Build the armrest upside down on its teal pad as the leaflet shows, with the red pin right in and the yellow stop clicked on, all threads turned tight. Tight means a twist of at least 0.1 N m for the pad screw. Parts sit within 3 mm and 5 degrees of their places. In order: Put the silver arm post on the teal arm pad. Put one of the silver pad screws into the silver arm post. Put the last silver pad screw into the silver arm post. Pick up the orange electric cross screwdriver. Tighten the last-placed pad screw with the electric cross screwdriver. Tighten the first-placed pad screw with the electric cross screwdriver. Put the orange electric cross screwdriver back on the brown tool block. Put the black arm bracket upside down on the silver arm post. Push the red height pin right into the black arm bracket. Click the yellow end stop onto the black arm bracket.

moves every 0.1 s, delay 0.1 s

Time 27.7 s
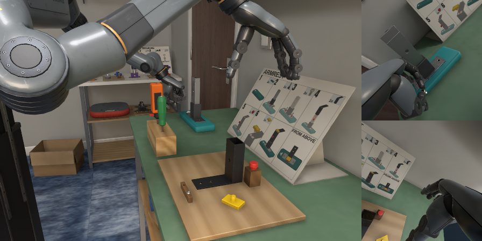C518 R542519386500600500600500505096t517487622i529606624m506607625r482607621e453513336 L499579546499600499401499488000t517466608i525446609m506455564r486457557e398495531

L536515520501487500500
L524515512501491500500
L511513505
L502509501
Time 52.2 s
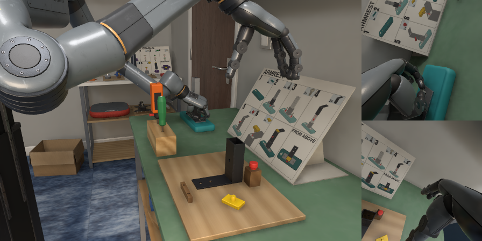C518 R542519385500600500600500505096t517487622i529606624m506607625r482607621e453513337 L521591526517592536403509525000t516466608i525446609m506455564r486457557e413507522

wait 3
Lt502494497i499505497
L500500501t501498499i500502499
Lt500501500i500499500
Lt500502500i500498500
Lt500503500i500497500
Lt500503500i500496500
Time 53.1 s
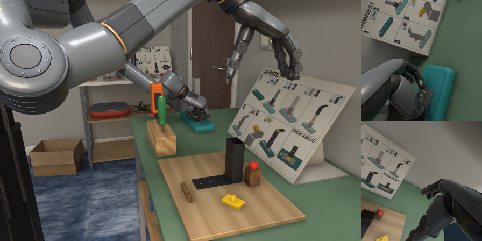C518 R542520385500600500600500505096t517487622i529606624m506607625r482607621e453513336 L521591526517592536403509525000t516467608i525445609m506455564r486457557e413507522

Lt500506500i501490501m500501502r500501502
L500500500t500507501i501488500m500500506r500502505
Lt501504500i501492500m500502507r500503507
Lm500501507r500502507
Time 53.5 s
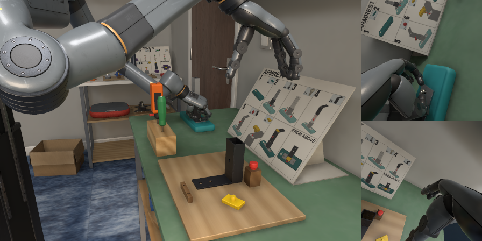C518 R542519386500600500600500505096t517487622i529606624m506607625r482607621e453513337 L521591526517592536403509525012t517474608i526434609m506456569r487459561e413507522

Lm500500505
Lm500499504r500500503
hold
hold
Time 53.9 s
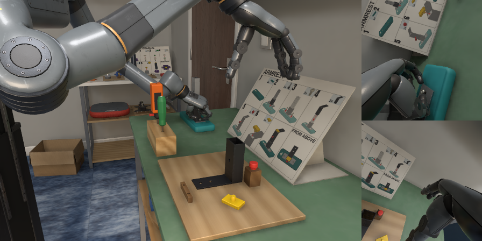C518 R542519386500600500600500505096t517487622i529606624m506607625r482607621e453513337 L521591526517592536403509525012t517473608i526434609m506456574r487460566e413507522

L500499500
L500495500
L500490500
L500480500
L499474500
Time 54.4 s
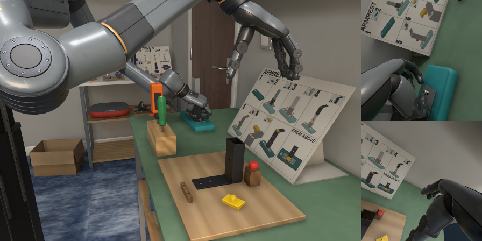C518 R542520386500600500600500505096t517487622i529606624m506607625r482607621e453513337 L521588526517592536403509525012t517473608i526434609m506456575r487460566e412504525

L499475500
L500482500
L501491500
hold
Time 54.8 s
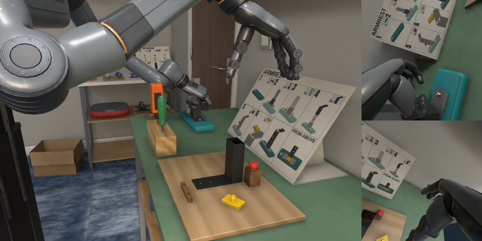C518 R542519386500600500600500505096t517487622i529606624m506607625r482607621e453513337 L521578526517592536403509525012t517473608i526434609m506456575r487460566e411498529

L500500500
hold
hold
Lt500503504i500495506m500500505
Lt499514513i501482515m500497523
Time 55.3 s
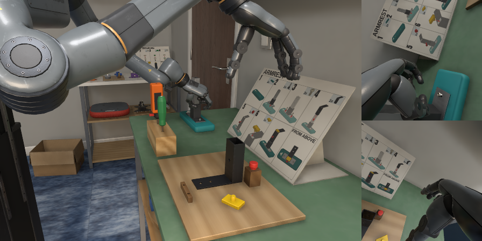C518 R542519386500600500600500505096t517487622i529606624m506607625r482607621e453513337 L521578526517592536403509525013t517474608i526433610m506456576r487460566e411498529

Lt500525516i503468515m500474543
Lt500533510i503468507m500442543
Lt500527502i502481500m500441526
Lt500516498i501492498m500465507
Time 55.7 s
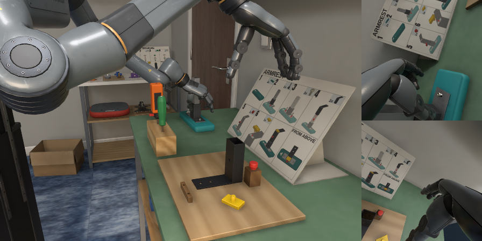C518 R542520386500600500600500505096t517487622i529606624m506607625r482607621e453513337 L521579526517592536403508525087t517506624i529397624m506408625r487460566e411498529

Li500496499m500485499
hold
L500497500t500497501i499508501m500504500
L498488499t500491501i499514501m500512500
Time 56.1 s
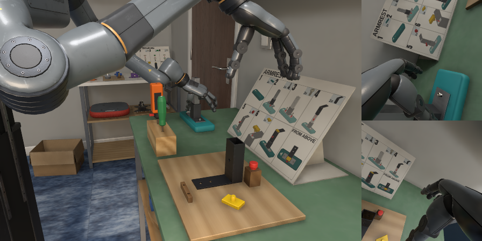C518 R542520386500600500600500505096t517487622i529606624m506607625r482607621e453513337 L521578526517592536403509525096t517512622i529396624m506395624r487460566e411498529

L496477497t500489501i499514501m500513500
L494462495t500492501i499506500m500505500
L492451494t500494500i500503500m500504500
L491446492t500498500m500501500
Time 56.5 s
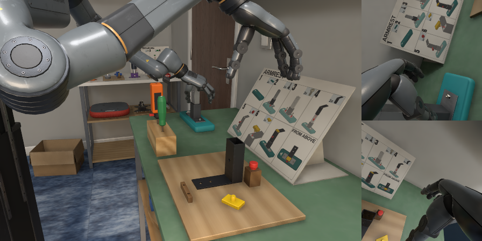C518 R542520386500600500600500505096t517487622i529606624m506607625r482607621e453513337 L519563524518592536403509525077t517501624i528409625m506407624r487460566e408488536

L490446491t500494500i500503500m500503500r500500499e495456518
L489445491500501501500t500498500i500501500r500500501
L489447491499504502500t500496500i500501500m500502500r500500501
L488450491498508503500t500499500i500499500r500500501
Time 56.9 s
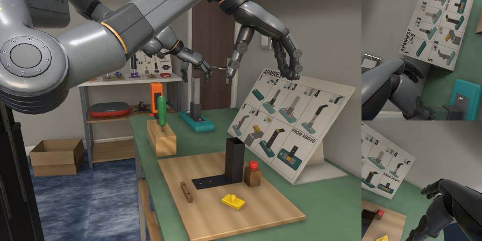C518 R542520386500600500600500505096t517487622i529606624m506607625r482607621e453513337 L514540520517592535404508527071t517497624i527411625m506409624r487460567e405467542

L488455492498510504500
L490467493498510504500t500501500
L493479493498508503500e503456494
L495484494498507503500e495480496
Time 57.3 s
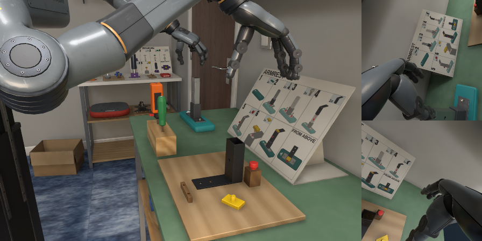C518 R542520385500600500600500505096t517487622i529606624m506607625r482607621e453513337 L510526516517594530409504540071t517497624i528410625m506410624r487460567e406441542

L495484497498507503500e488495499
L492482496498508503500e484504500
L486477490497512504500e477512501
L480476484497516505500e474518501
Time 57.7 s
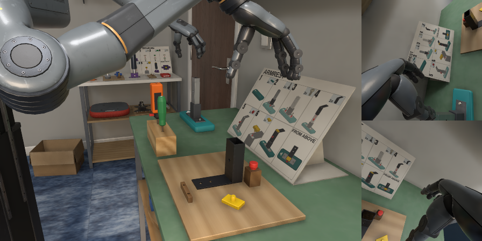C518 R542520386500600500600500505096t517487622i529606624m506607625r482607621e452513336 L507519512516596524415501552071t517497624i528410625m506410624r487460567e399443542

L476482478496518506500m500499500
L473493475496518507500
L473506475496518507500
L475515476496517506500
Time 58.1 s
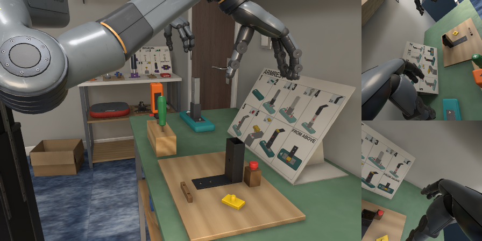C518 R542519385500600500600500505096t517487622i529606624m506607625r482607621e452513336 L495515502513598514432498573071t517497624i528410625m506409624r487460567e391448542

L476522478496517507500
L477525478496518507500
L478525478496518506500e516492501
L478525478496517506500e519488501
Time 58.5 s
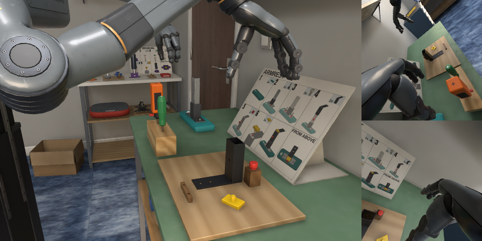C518 R542519386500600500600500505096t517487622i529606624m506607625r482607621e452513336 L485525492507600506453498588071t517497624i528410625m506409624r487460567e395446542

L479523479496515506500e523487500
L482521482497513505500
L489517490498508503500
L496512496e513493499
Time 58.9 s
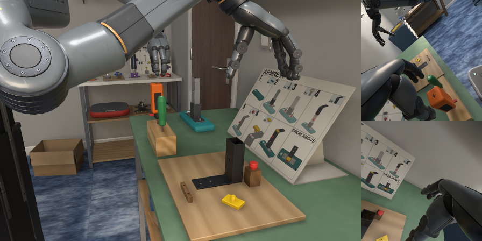C518 R542520385500600500600500505096t517487622i529606624m506607625r482607621e452513336 L477534485500600501470499595071t517497624i528410625m506409624r487460567e405440542

L499506499e505499500
Le501501500
L499500501
hold
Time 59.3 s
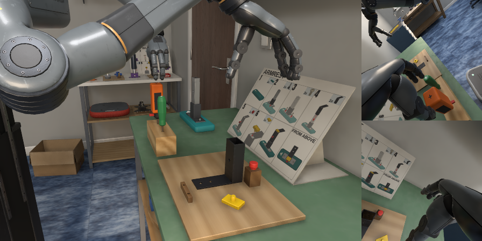C518 R542520386500600500600500505096t517487622i529606624m506607625r482607621e452513336 L477536485500600500470500595071t517497624i528410625m506409624r487460567e406440542

hold
L499510501500501500500t500496500i500505500m500504500
L497521503499502500500t500495500i499506500m500505500
L498529503t500495500m500505500
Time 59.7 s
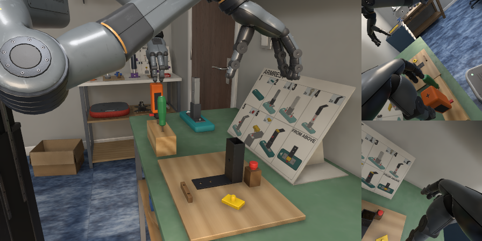C518 R542520385500600501600500505096t517487622i529606624m506607625r482607621e453513337 L476540486500600500472500596065t517495624i527414625m506412624r487460567e406443542

L498535501t500495500i499506500m500505500
L499532500t500495500i499505500m500505500
L499526499i499505500m500505500
L499514499t500496500i500505500m500505500
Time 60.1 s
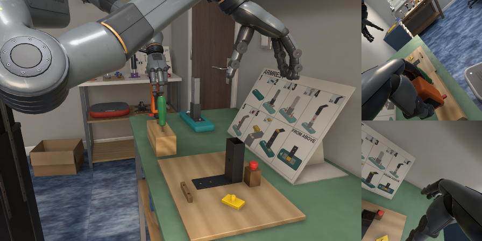C518 R542519386500600500600500505096t517487622i529606624m506607625r482607621e453513337 L476553486500600499472501596054t517489624i527420625m506418624r487460567e404460543

L499505499t500496500i500505500m500505500
Lt500496500i500505500m500505500
Lt500496500i500505500m500505500
Lt500496500i500505500m500505500
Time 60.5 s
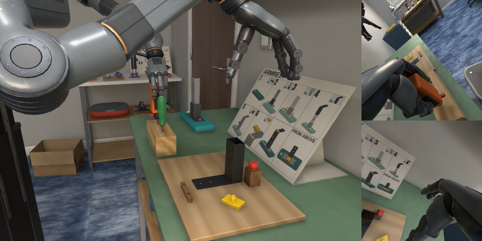C518 R542520385500600500600500505096t517487622i529606624m506607625r482607621e453513337 L476554486500600500472500596044t517485624i526425625m506424625r487460567e404461543

Lt500496500i500499500m500505500
Lt500496500i500499500m500499500
Lt500496500m500499500
Lt500493499i500505499m500505499r500500499
Lt501479495i499513497m500513496r500500497
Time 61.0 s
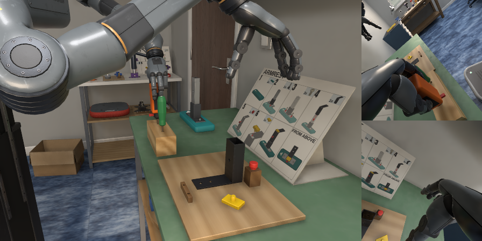C518 R542520386500600500600500505096t517487622i529606624m506607625r482607621e453513336 L476554486500600500472501596040t517481624i526425625m506425625r487460567e404461543

Lt503466489i498520495m500520493
Lt503471492i499516497m500516495r500500497
L500499500500501500500t502474493i499513498m500514496r500500497
Lr500500497e493510499
Li499513497r500500497e486520497
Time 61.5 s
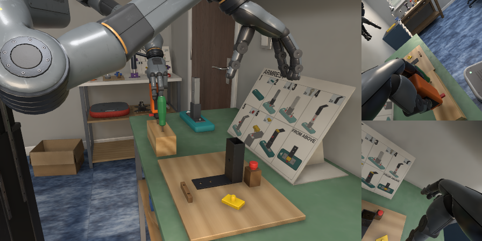C518 R542520386500600500600500505096t517487622i529606624m506607625r482607621e453513336 L476554486500600500472500596036t517480624i526427625m506427624r487460563e403463543

Le483528494
L499500500r500500497e481530492
Le481531490
Le482531488
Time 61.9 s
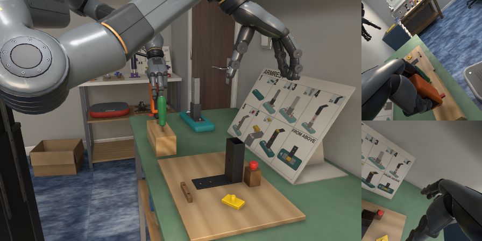C518 R542519386500600500600500505096t517487622i529606624m506607625r482607621e453513337 L476554486500600499473501596036t517480624i526427625m506427625r487460560e395475540

Lr500499498e484532486
L499499500e487528486
L499495500t503473492i499513497m500514495e492514492
L499488500r500499499e497500499
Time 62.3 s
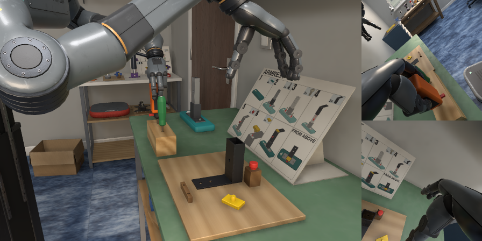C518 R542520386500600500600500505096t517487622i529606624m506607625r482607621e453513337 L476554486500600499473501596036t516480624i526427625m506427625r487459558e390486534

L500476500t504469490i499515496m500516494e498491503
L501467500t505465488i499517496m500518494r500499499
L502460499500499500500t505463486i499519495m500519493
L507459499500497500500
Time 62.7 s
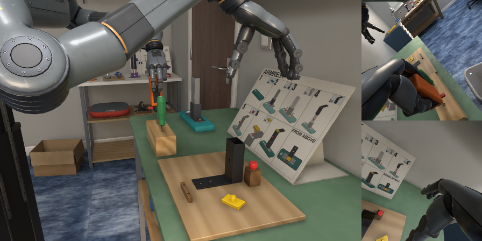C518 R542519386500600500600500505096t517487622i529606624m506607625r482607621e452513336 L476543486500600500472500596036t517479623i526427625m506427625r486458557e389481536

L520463499500493500500
L532469500500489501500
L541475503499486501500
L545479507499485500500
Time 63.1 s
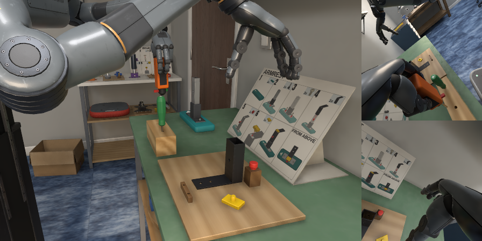C518 R542519386500600500600500505096t517487622i529606624m506607625r482607621e452513336 L486529486499600500461500592036t517479623i526427625m506427625r486457557e397480538

L546483512499485500500
L545488518500485499500
L541495525500484499500
L536502532500484500500
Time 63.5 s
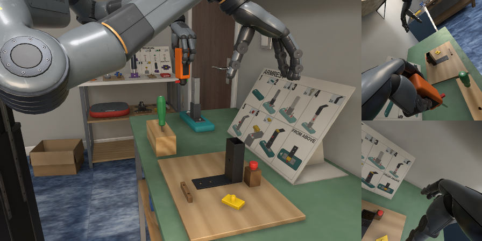C518 R542520386500600500600500505096t517487622i529606624m506607625r482607621e452513336 L506523493500600499441500581036t517479623i526427625m506427625r486457557e410480539

L529510538499484500500
L523516542500484499500
L516521543500484499500
L511524543500485499500
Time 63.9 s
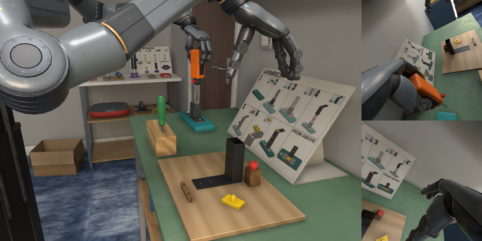C518 R542520386500600500600500505096t517487622i529606624m506607625r482607621e452513336 L518528510500600498423501564036t517479623i526427625m506427625r486457557e413483538

L507527538500487500500
L504526529501489500500
L501520517
L499514507501498500500
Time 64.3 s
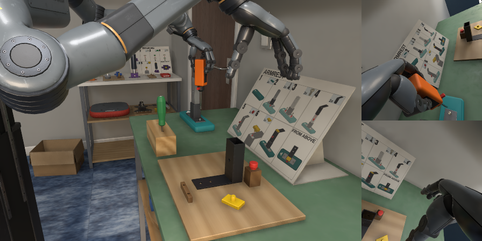C518 R542520386500600500600500505096t517487622i529606624m506607625r482607621e452513336 L521539524500600498413501549036t517479623i526427625m506427625r486457557e412486536

L499506501500499499500
hold
hold
hold
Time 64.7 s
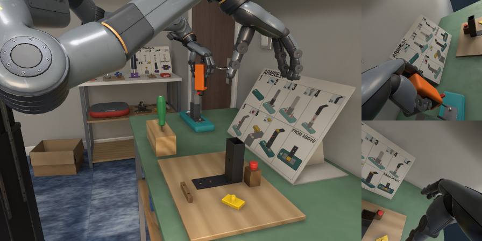C518 R542520386500600500600500505096t517487622i529606624m506607625r482607621e452513336 L520541525501600498412502548036t517479623i526427625m506427625r486457557e412487536

L499501500
L498505500
L497507500
L498506500
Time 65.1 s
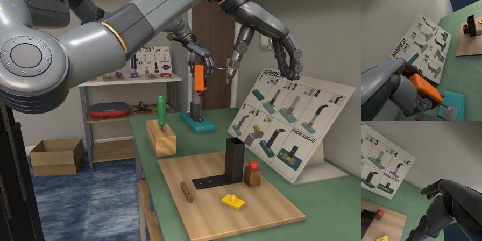C518 R542520386500600500600500505096t517487622i529606624m506607625r482607621e452513336 L520543525501600498413502548036t517479623i526427625m506427625r486457557e411488536

hold
hold
hold
hold
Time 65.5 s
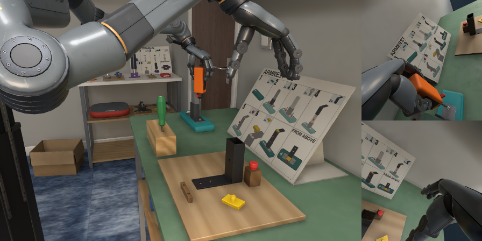C518 R542520386500600500600500505096t517487622i529606624m506607625r482607621e452513336 L520544525501600498413502548036t517479623i526427625m506427625r486457557e411488535

hold
hold
L499498499
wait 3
L499500500
L500502501
L500504500
L500504499
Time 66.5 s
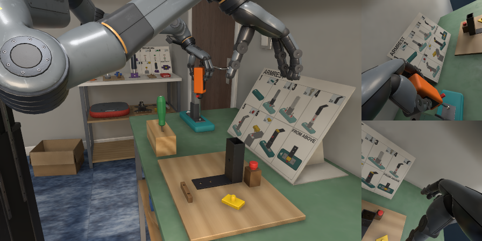C518 R542520386500600500600500505096t517487622i529606624m506607625r482607621e452513336 L520545525501600498412502548036t517479623i526427625m506427625r486457557e411489535

L500504500
L500504500
L500499500
L499498500
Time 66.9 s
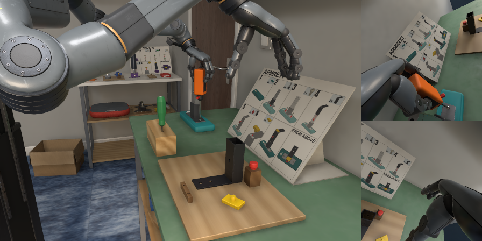C518 R542519385500600500600500505096t517487622i529606624m506607625r482607621e452513336 L520546525501600498413502548036t517479623i526427625m506427624r486457557e412489535

hold
hold
hold
hold
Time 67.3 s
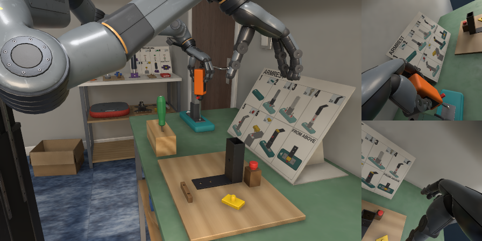C518 R542520386500600500600500505096t517487622i529606624m506607625r482607621e452513336 L520546525501600498413502548036t517479623i526427625m506427624r486457557e411489535

hold
L500502500t503464487
L500508500
L499512500
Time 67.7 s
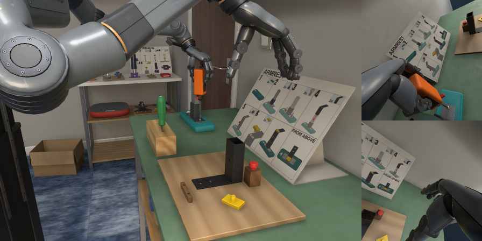C518 R542519386500600500600500505096t517487622i529606624m506607625r482607621e452512336 L520546525501600498413502548036t517479623i526427625m506427624r486457557e412489535

L498514500
L498515500
hold
hold
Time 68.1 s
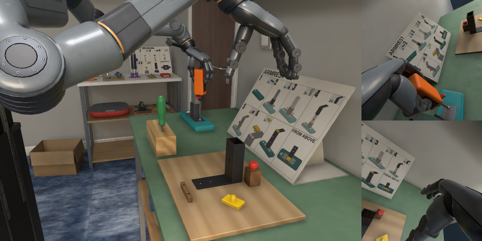C518 R541519385500600501600500505096t517487622i529606624m506607625r482607621e452513336 L520547525502600499412503548036t516479623i526427624m506427624r486457557e412490535

hold
hold
hold
L499515501
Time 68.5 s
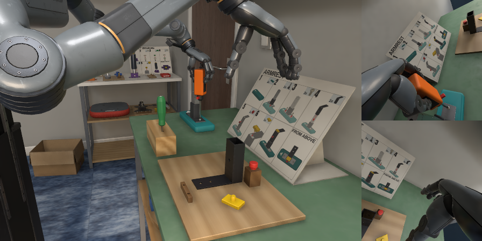C518 R541519385500600501600500505096t517487622i529606624m506607625r482607621e452513336 L520547525502600499412502548036t516479623i526427624m506427624r486457556e412490535

hold
hold
hold
hold
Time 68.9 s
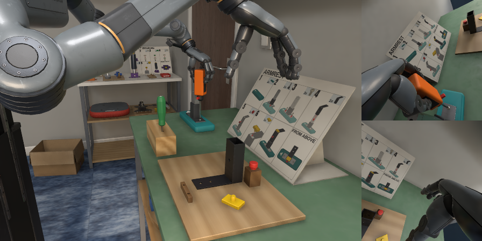C518 R541519385500600501600500505096t517487622i529606624m506607625r482607621e452513336 L520547525502600499412502548036t516479623i526427624m506427624r486457557e412490535

L498514500
L498515500
hold
hold
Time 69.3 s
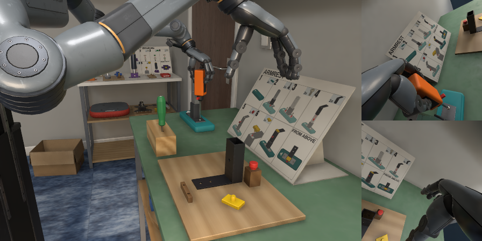C518 R541519385500600501600500505096t517487622i529606624m506607625r482607621e452513336 L520547525502600499412502548036t516479623i526427624m506427624r486457556e412490534

hold
hold
L498515501
hold
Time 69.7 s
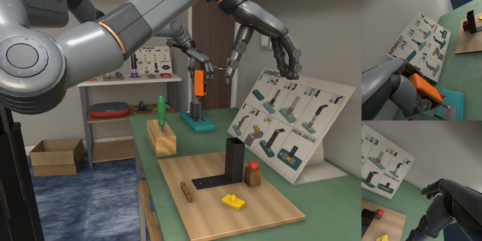C518 R541519385500600501600500505096t517487622i529606624m506607625r482607621e452513336 L520548525502600499412502548036t516479623i526427624m506427624r486457557e412490534

hold
hold
L498515501
hold
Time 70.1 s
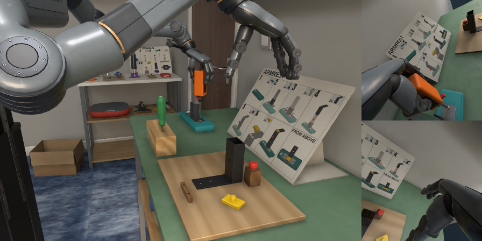C518 R541519385500600501600500505096t517487622i529606624m506607625r482607621e452513336 L520548525502600499412502548036t516479623i526427624m506427624r486457557e412490534

hold
L498514500
hold
Lt498463487m500516494
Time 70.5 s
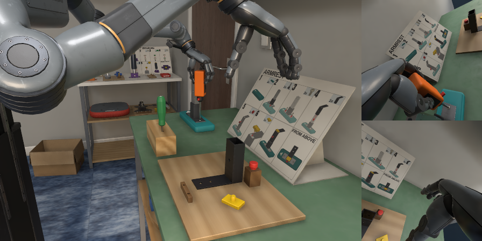C518 R541519385500600501600500505096t517487622i529606624m506607625r482607621e452513336 L520548526502600499412503547035t525479623i526426624m506430624r486457556e412490534

L497514498
hold
L497514499500498502500
L497514499500492502500
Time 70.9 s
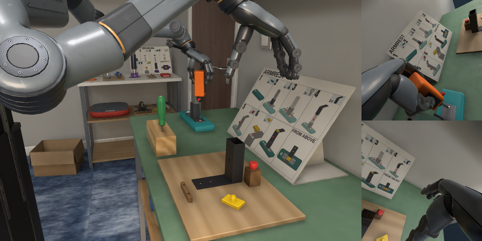C518 R541519385500600501600500505096t517487622i529606624m506607625r482607621e452513336 L520548525502600499411502545035t525479623i526426624m506430624r486457556e412490534

L498512500500489502500
L498509501499489502500
L498504501499492501500
L499499501
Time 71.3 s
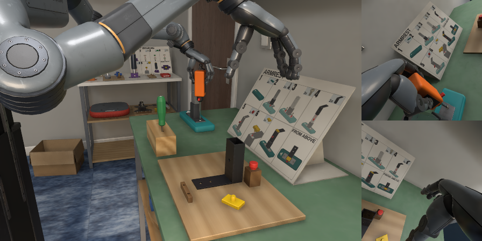C518 R541519385500600501600500505096t517487622i529606624m506607625r482607621e452513336 L520548525501600498405502531036t519479623i526426624m506428624r486457556e409491534

L499493501
L499488500
L500486499
Lt504463487
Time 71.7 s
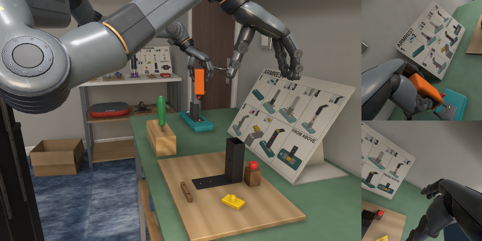C518 R542519386500600500600500505096t517487622i529606624m506607625r482607621e453513336 L520545525501600498405501530036t519479623i526427624m506428624r486457556e408490535

hold
hold
hold
hold
